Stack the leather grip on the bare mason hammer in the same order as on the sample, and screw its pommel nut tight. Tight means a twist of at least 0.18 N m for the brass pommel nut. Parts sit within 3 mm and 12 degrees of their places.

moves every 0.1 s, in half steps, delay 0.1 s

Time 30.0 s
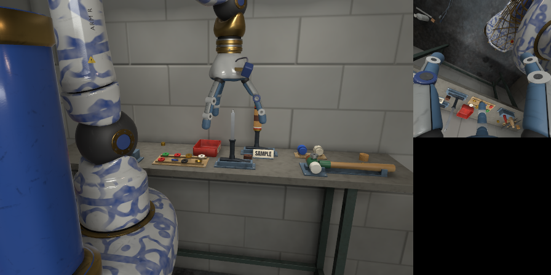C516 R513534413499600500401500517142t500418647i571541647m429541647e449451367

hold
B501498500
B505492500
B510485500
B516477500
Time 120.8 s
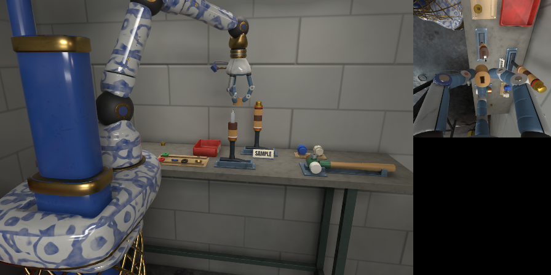C516 R530537510503600505566495575027t500478646i519510646m482510646e456457472

R489500508502504498500
R481500516
R481498516502502498500
R488498510
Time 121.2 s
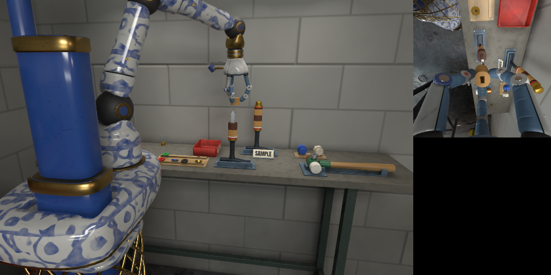C516 R526537513504600506567493574027t500478646i519510646m482510646e454456471

R493498505
R494500503
R496500503t501509496i489493495m509494495
hold
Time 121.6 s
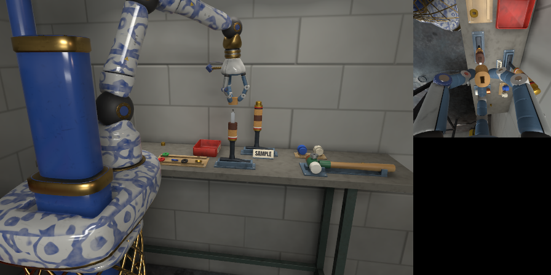C516 R525537514504600506567493574027t500478646i519510646m482510646e453456471

hold
R500500500
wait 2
R500508500
R502518500500500502500
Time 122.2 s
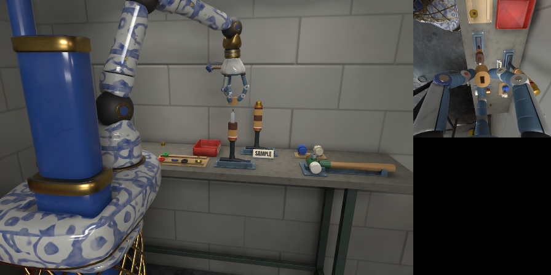C516 R525537514504600506567493574027t500478646i519510646m481510646e453456471

R502520498
R502518498
R500518500
R500518500
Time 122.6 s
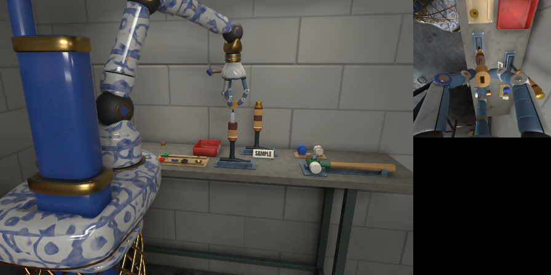C516 R525541514504600506567493574027t500478646i519510646m481510646e455457472

R500516500
R500516500500498500500
R500518500
R502522500
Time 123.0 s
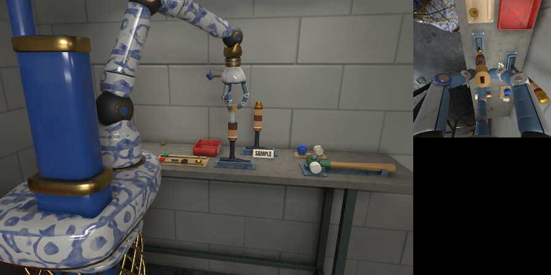C516 R525545514503600506567493574027t500478646i519510646m481510646e455457473

R500532500
R500540500t501510496i488493495m508494497
R500534500
R500522500
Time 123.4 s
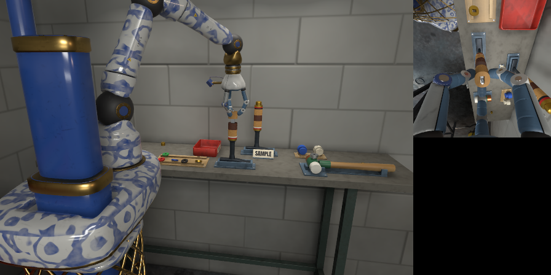C516 R526553514503600506567493574027t500479646i518511646m481510646e457458475

R500510500
hold
Rt501510496i489492495m510495496
hold
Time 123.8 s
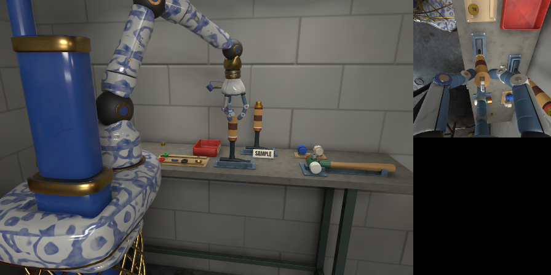C516 R526555514503600506567493574027t500479646i518511646m481510646e458459475

Rt501507497i492494496m507497497
R500498500t500502499i497498499m502499499
Rt500499500i500501500m499500500
R500496500t500499500i501501500m499500500
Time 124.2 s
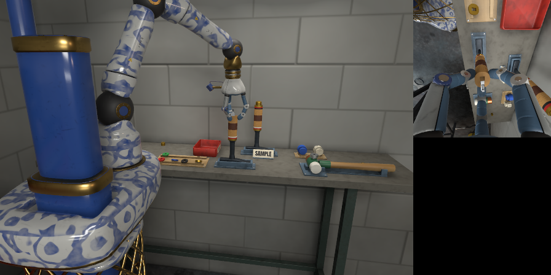C516 R526555514503600506567493574029t500477646i519511647m480510646e458459475

R500496500t500498500i501501500m498501500
R500492500t500498500i502501500m498501500
R500484500t500495500i505502500m495503500
R500468500i505502500m496503500
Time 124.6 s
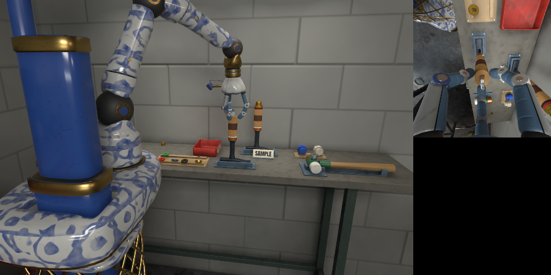C516 R526553514503600506567493574035t500474646i521513647m477512646e457458475

R496454501500502500500m497503500
R484450501500508500500t500498500i502501500
R472454501500516502500
R458470504500526502500
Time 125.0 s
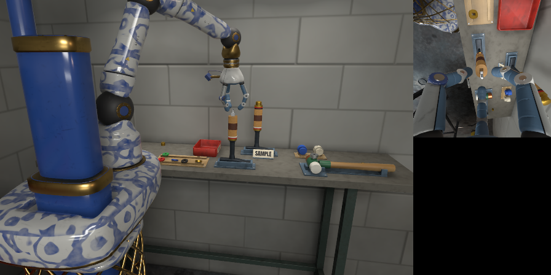C516 R522542514504600506571493570042t500471646i525515647m474514647e452456471

R448488506500534502500
R444502506500536502500
R446514504500536502500
R448524504501536504500
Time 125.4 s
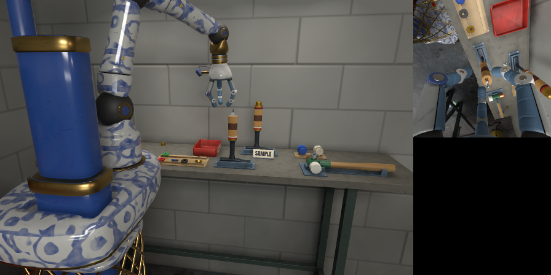C516 R511542515504600505587494548043t500471646i525515647m474514647e445453466

R450528505501536504500
R454530505500536502500
R454534505500536502500
R456538504501536504500
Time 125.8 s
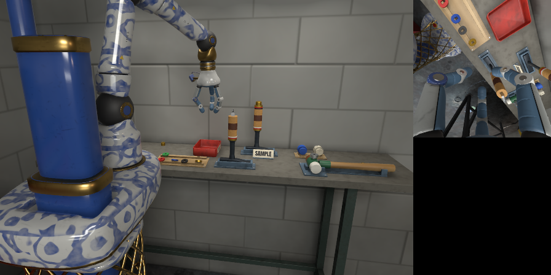C516 R500549516504600504597495522043t500470646i525515647m474514647e442452464

R458540504501538504500
R460540504500538502500
R458540504500536502500
R460540504500536502500
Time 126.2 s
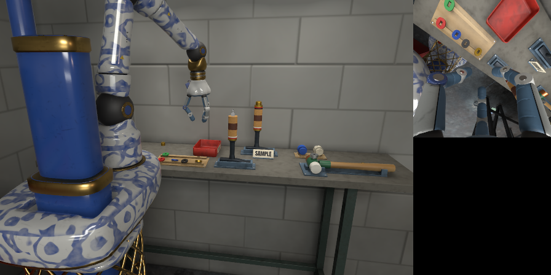C516 R491558516504600503600497494043t500470646i525515647m474514647e441452464

R462542505499536504500
R466544504499536504500
R468546504500536502500
R472548501500536502500
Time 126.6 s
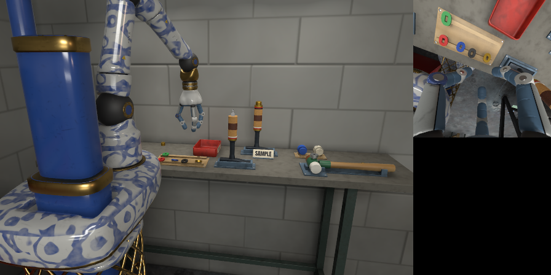C516 R483569517502600501594498466043t500470646i525515647m474514647e441453469

R476550502500536502500
R480554502498536502500
R482554501499532504500
R486550501500522502500
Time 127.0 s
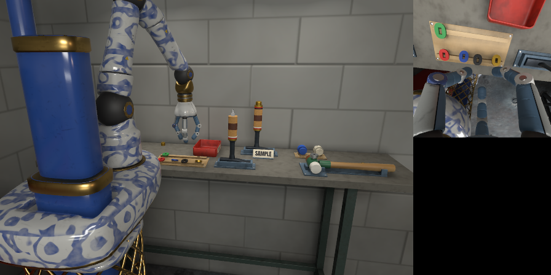C516 R478580517500600500582500442043t500470646i525515647m474514647e444456477

R492546500500514500500
R496534501
R500522500
R500514500
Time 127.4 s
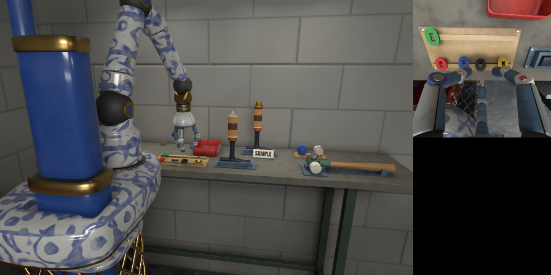C516 R477588517500600499578500437043t500470646i525515647m474514647e446458483

R498508500
R500504500
R500502500
hold
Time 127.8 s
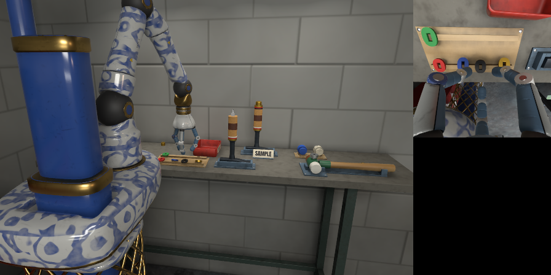C516 R476590517500600500578500437043t500470646i525515647m474514647e446459484

hold
R500500500
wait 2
R498518500500502500500
R496536499
R496544499500502500500
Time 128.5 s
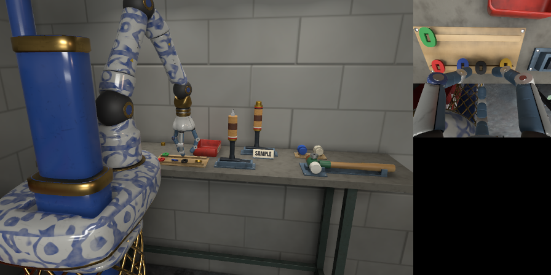C516 R476594517500600499577500437043t500470646i525515647m474514647e448461488

R496542499
R498532500
R498522500
hold
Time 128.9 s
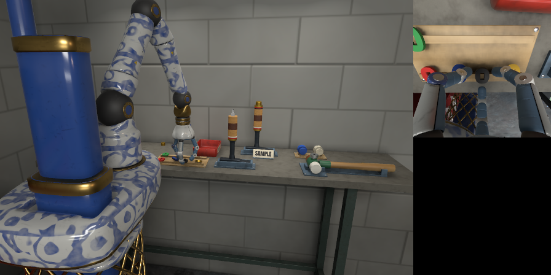C516 R475601517500600499577500436043t500471646i525515647m474514647e452465493

hold
hold
hold
hold
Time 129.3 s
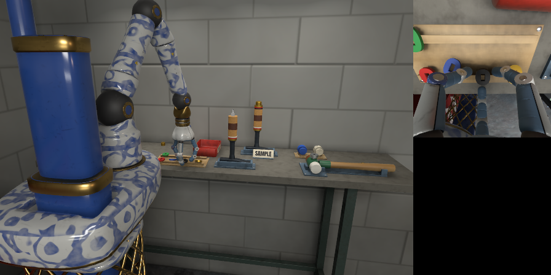C516 R475602517500600500577500436043t500471646i525515647m474514647e452465493

hold
Rt500504500i496497500m504498500
Ri495497500
Rt500504500m504498500
Rt500504500i495497500m504498500
Rt500504500i495497500m504498500
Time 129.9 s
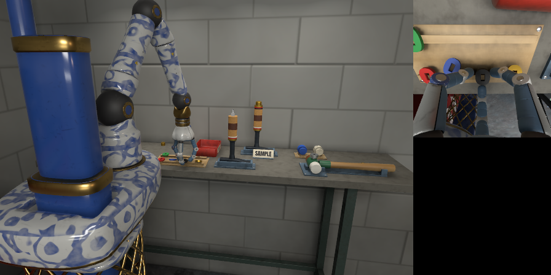C516 R475602517500600500577500436033t500475646i521512647m478512647e452465493

Rt500504500i495497500m504498500
Rt500501500i498499499m502499499
Rt500503498i494497496m506497497
Rt500504498
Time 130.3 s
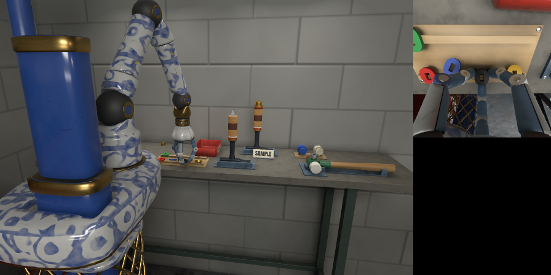C516 R475601517500600500577500436029t500477647i519511647m480511646e452465493

Ri494497497m505497498
Ri495497498
hold
hold
R500482500
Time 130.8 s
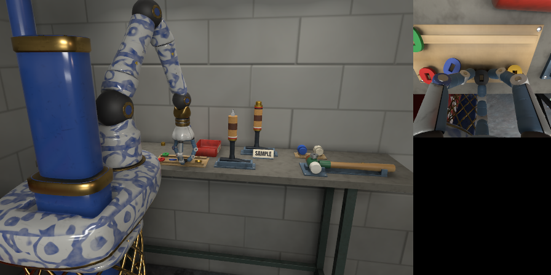C516 R475602517500600500577500436028t500477646i518510646m480511646e452465493

R500462500500498500500
R502448500500490500500
R504440499500482500500
R508438500500472500500
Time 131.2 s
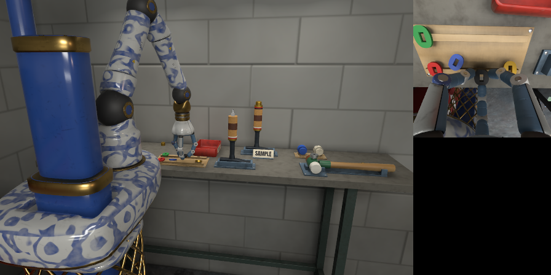C516 R476593517500600500580500440028t500477646i518510646m480511646e447459485

R512438500498464500500
R518438499498462500500
R522438498498462500500
R526442497498462500500
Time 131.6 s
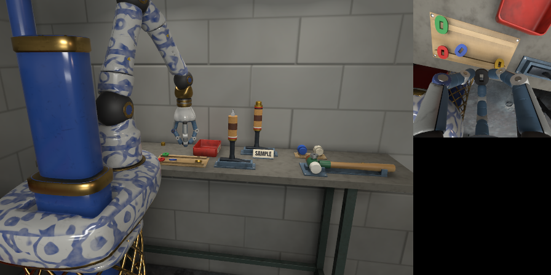C516 R479579517500600500593500464028t500477646i518510646m480511646e444455474

R530444498498462500500
R535446500500464500500
R538450497500462500500
R542454496498462500500
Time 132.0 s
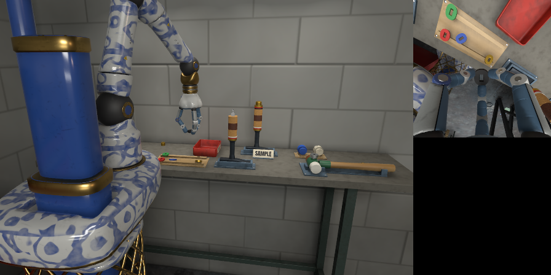C516 R486566517500600500600500492028t500477646i518510646m480511646e443453469

R544454498498464500500
R544454498498464500500i496496498
R544454496498462500500
R544456498498462500500
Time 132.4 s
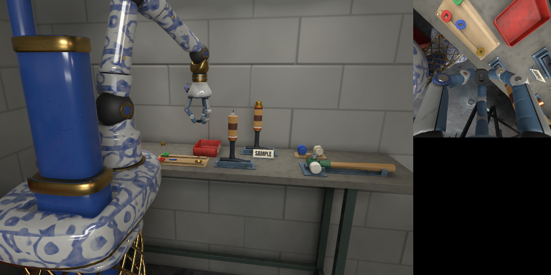C516 R495556516500600499598501521028t500477646i518510646m481511646e444453468

R544456498500462500500
R546456495500462500500
R548456495498462500500
R550460497498462500500
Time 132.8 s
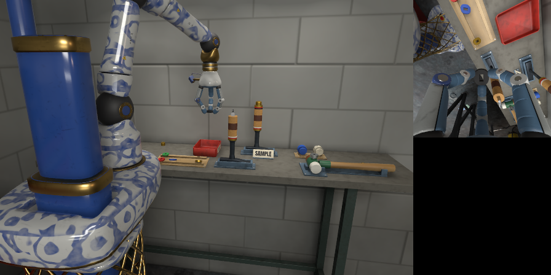C516 R505546515500600499587501549028t500477646i519510646m481511646e447454469

R551464499500462500500
R554470496500464500500
R556480495498468498500
R550494497498476498500
